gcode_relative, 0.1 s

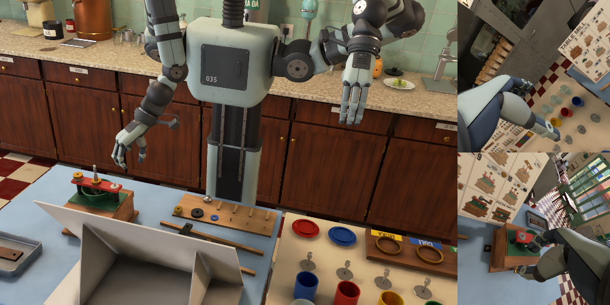R 406 -172 191, -1 0 -100, 76 -65 -1, 35, tips 12 15 104, 20 63 105, 6 63 106, -8 34 55. L 438 343 445, 0 0 -100, -100 0 0, 81, tips 13 10 103, 18 -89 104, 3 -89 105, -11 -90 102. Base. Camera 1241 282 776, -84 -19 -51, -25 97 6

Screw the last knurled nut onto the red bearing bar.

T1 G91 G1 X-3.8 Y8.6 Z-6.7 A0.1 B0.0 C10.4 S35.5
T2 G91 G1 X0.1 Y0.4 Z-0.1
